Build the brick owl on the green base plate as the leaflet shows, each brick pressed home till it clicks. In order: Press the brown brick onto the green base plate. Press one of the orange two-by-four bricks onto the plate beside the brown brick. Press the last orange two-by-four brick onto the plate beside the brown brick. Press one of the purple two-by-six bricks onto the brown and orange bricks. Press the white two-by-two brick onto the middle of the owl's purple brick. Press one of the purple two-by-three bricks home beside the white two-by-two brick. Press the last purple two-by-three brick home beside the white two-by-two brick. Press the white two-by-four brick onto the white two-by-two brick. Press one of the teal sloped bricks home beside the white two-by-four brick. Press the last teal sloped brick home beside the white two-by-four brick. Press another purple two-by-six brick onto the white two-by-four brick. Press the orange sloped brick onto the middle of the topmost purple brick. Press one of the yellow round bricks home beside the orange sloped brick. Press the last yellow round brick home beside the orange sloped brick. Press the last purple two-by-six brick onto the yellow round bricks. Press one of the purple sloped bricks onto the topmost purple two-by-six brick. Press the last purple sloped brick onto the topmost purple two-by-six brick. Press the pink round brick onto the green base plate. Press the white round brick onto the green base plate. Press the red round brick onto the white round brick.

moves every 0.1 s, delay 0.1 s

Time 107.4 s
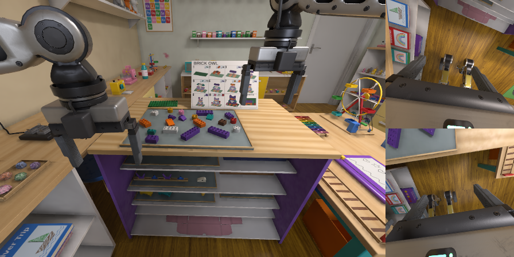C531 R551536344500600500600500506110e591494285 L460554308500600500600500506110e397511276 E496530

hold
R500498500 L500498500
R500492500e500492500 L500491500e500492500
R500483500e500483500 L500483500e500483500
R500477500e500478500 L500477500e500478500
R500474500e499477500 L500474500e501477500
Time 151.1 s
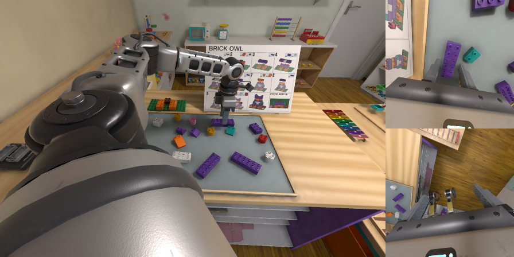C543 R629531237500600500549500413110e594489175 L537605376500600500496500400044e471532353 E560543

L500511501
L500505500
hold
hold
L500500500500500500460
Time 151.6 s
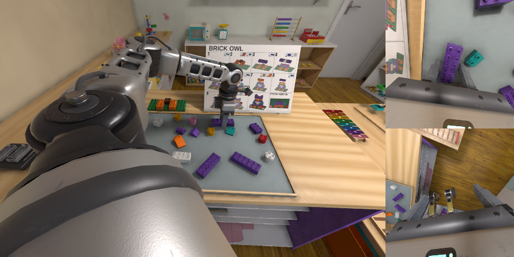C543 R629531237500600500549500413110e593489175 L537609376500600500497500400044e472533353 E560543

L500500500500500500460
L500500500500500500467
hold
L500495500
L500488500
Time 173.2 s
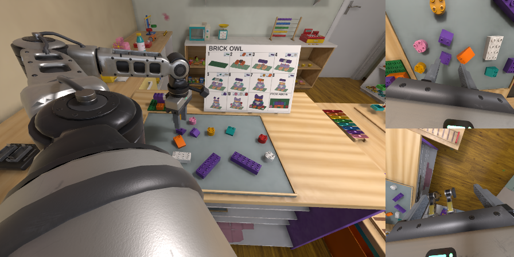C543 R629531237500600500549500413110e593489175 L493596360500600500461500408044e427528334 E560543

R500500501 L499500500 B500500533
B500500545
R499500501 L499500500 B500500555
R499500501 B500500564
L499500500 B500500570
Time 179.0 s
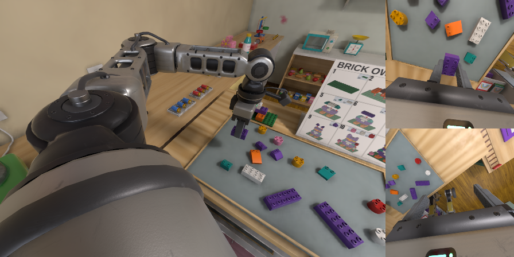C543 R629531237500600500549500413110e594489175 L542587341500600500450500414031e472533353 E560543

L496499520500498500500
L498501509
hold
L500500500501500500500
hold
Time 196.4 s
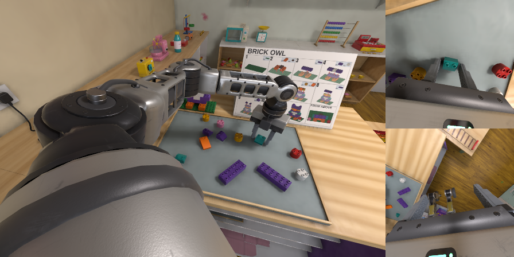C543 R629531237500600500549500413110e594489175 L570609350500600500577500436045e498546349 E560543

hold
L500500500500500500460
L500500500500500500460
L500500500500500500460
hold
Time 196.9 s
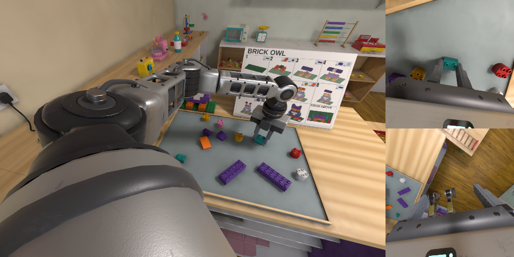C543 R629531237500600500549500413110e594489175 L570609350500600500576500436031e498546349 E560543

L500499500
L500491500
L499481501
L493467507500502500500
L485458515500505501500
L473463526500510501500
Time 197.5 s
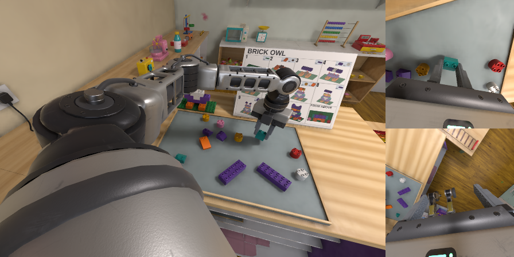C543 R629531237500600500549500413110e593489175 L569601351500600500576500435030e496543350 E560543

L462475536500514500500
L455487541500518500500e460489505
L454492543500520500500e463489503
L455495543500522501500
L455495542500524501500
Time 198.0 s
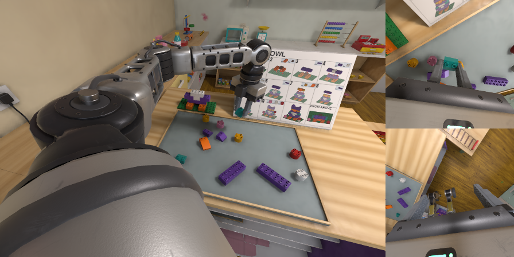C543 R629532237500600500549500413110e594489175 L549589371500600500554500416030e479536353 E560543

L455495542500525500500
L455495542500525500500
L456495542500524500500
L455495543500524500500
L454496543501522500500
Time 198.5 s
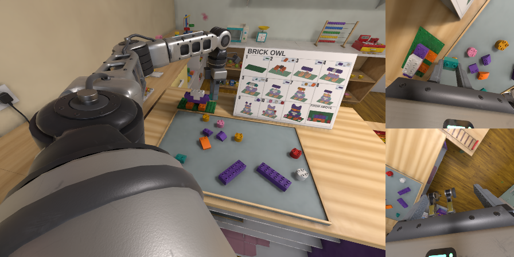C543 R629531237500600500549500413110e594489175 L524585394500600499512499401030e466534352 E560543

L456496542501520500500
L460499539501517501500
L466504533501513501500
L478508522501508501500
L489509512
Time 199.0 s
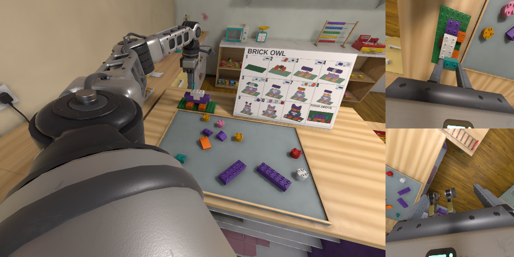C543 R629531237500600500549500413110e594489175 L501585416500600499478499402030e467534353 E560543

L497506505501501500500
hold
hold
L501507500
L501514500
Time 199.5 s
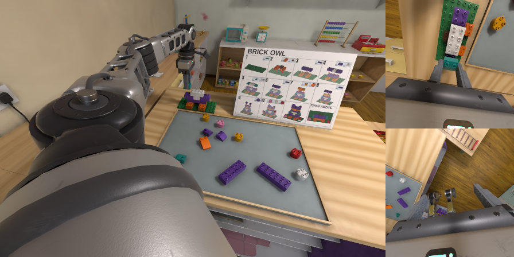C543 R629531237500600500549500413110e594489175 L499587419500600500475500403030e469534353 E560543

L502515500
L502511500
L502508500
L501506500
L500503498
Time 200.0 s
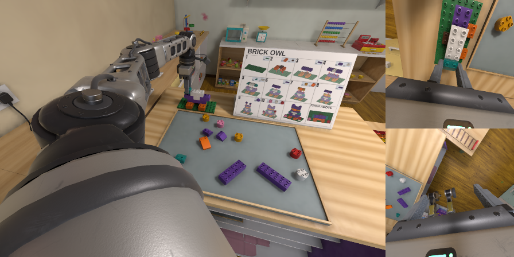C543 R629531237500600500549500413110e594489175 L499594419500600500475500403030e470537353 E560543

L499501497e494497500
L499501500e499497500
L500501503e507498502
L501505502e506500502
L500510501e502504500
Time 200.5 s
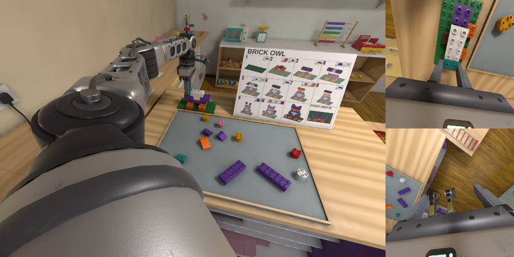C543 R629531237500600500549500413110e594489175 L499595419500600500475500403030e470536353 E560543

L500510500
L500507500
L500504500
L500501500
L500500500
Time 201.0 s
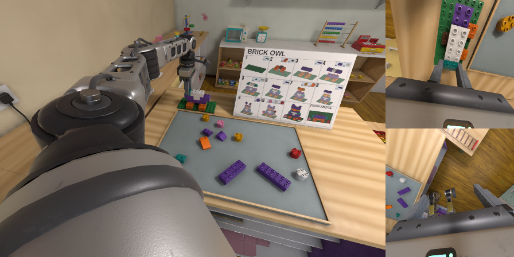C543 R629531237500600500549500413110e594489175 L499595419500600500475500403030e470536353 E560543

hold
hold
L500500500500500500514
hold
hold
hold
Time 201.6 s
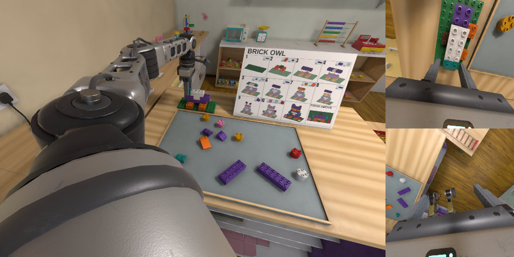C543 R629531237500600500549500413110e594489175 L499595419500600500475500403044e470536353 E560543

L500496500
L500488500
L500476494500499500500
L499465484500495500500
L498469473500490501500
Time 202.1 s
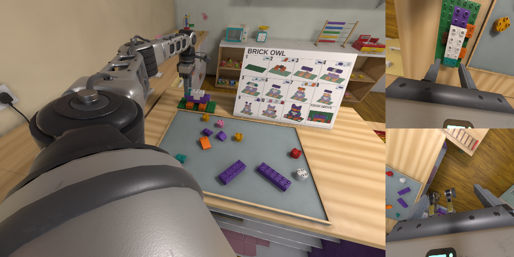C543 R629531237500600500549500413110e594489175 L499590418500600500476500403044e468534352 E560543

L498486462500485500500
L498501454499481500500
L497509449499476500500
L497513446499472500500
L497514445499470499500
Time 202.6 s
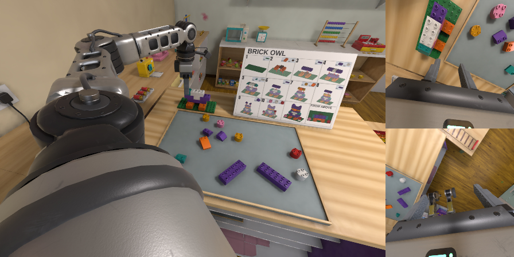C543 R629531237500600500549500413110e594489175 L498583397499600501506501400044e446531346 E560543

L497514446499470499500
L497515447499469500500
L497515447499469500500e480496485
L498515447499470499500
L498515446499470499500
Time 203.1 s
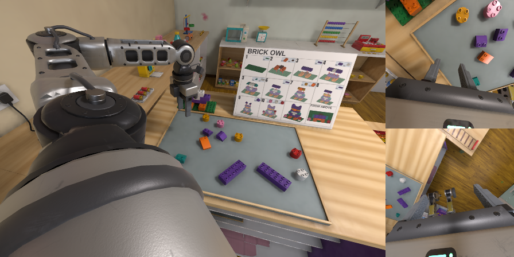C543 R629531237500600500549500413110e594489175 L496591368499600501559502419044e431527337 E560543

L497515445499471500500
L497515445499474500500
L497515450499478500500
L498514458499483500500e496501497
L499512471499490499500e500502499
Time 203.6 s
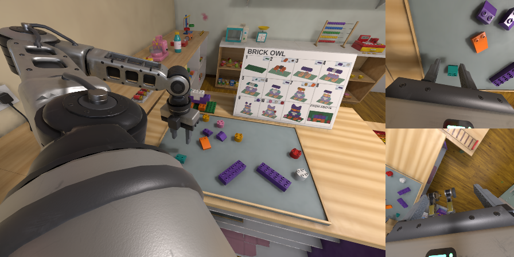C543 R629531237500600500549500413110e594489175 L494599339499600501591501458044e425524331 E560543

L499509483500495499500
L499505492
hold
hold
L500500500
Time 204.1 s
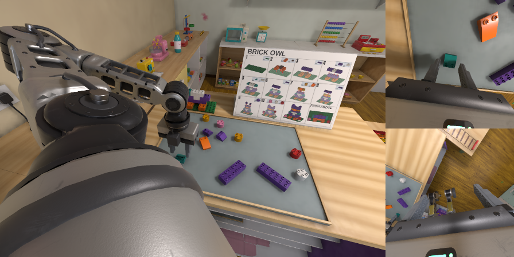C543 R629531237500600500549500413110e594489175 L493603330500600501594500467044e425524331 E560543

L500501500
L500509500499499500500
L500516499499498500500
L501515499
L500510500
L500505500
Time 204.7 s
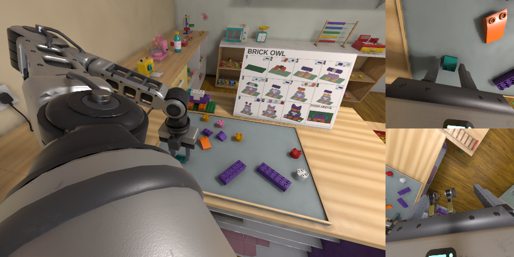C543 R629531237500600500549500413110e594489175 L494608330500600500595500469044e427525333 E560543

hold
hold
L500500500501500500460
L500500500501500500460
L500500500500500500463
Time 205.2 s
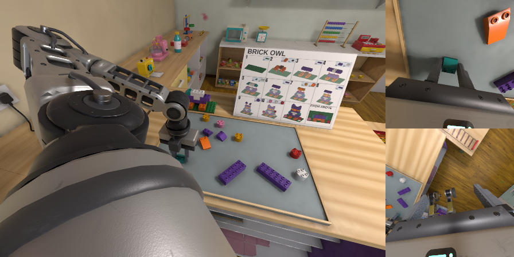C543 R629531237500600500549500413110e594489175 L494609330500600500595500469031e428525334 E560543

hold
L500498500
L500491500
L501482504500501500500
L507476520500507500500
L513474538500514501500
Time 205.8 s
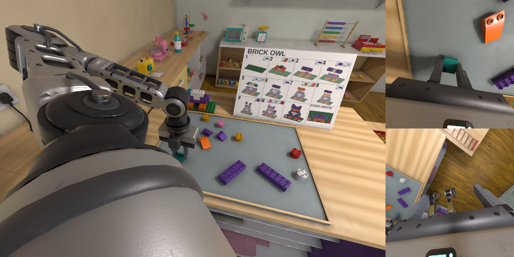C543 R629531237500600500549500413110e594489175 L494605330500600500595500468030e426524332 E560543

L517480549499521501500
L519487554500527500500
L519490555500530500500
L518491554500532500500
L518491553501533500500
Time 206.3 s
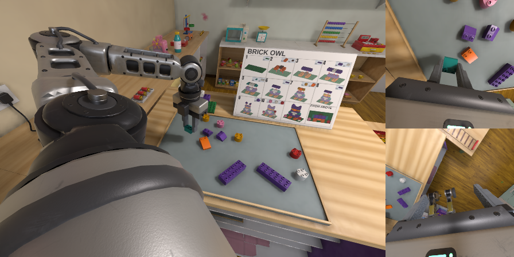C543 R629531237500600500549500413110e594489175 L503595356500600499574500433031e434527339 E560543

L517491553501534500500
L517492553501534500500
L518492553501533500500
L519492554501532500500
L519492555501531500500e546503514
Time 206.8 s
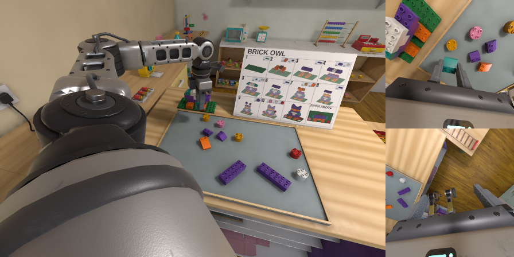C543 R629531237500600500549500413110e594489175 L513590385500600499520499402030e451533348 E560543

L517493551502525500500
L515494546502519500500
L510499534502513501500
L507502522502508501500
L503502512
